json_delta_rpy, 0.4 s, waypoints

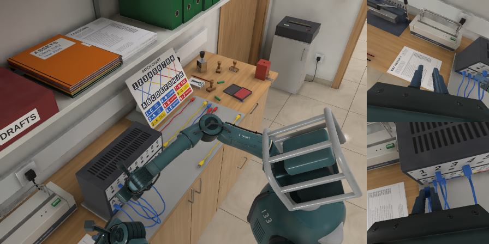R 624 -18 170, 50 -18 -85, -33 -95 0, 14. L 610 220 256, 70 -8 -71, -12 -99 0, 25. Base. Camera 231 603 1150, 18 -73 -66, -97 -24 0

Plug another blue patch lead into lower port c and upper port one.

{"right": {"position": {"x": 12.0, "y": -5.0, "z": -6.0}, "rotation": {"roll": 0.0, "pitch": -0.3, "yaw": 0.0}, "grip": 0.00}, "left": {"position": {"x": 0.2, "y": -0.1, "z": 0.0}, "rotation": {"roll": 0.1, "pitch": 0.0, "yaw": 0.1}}}
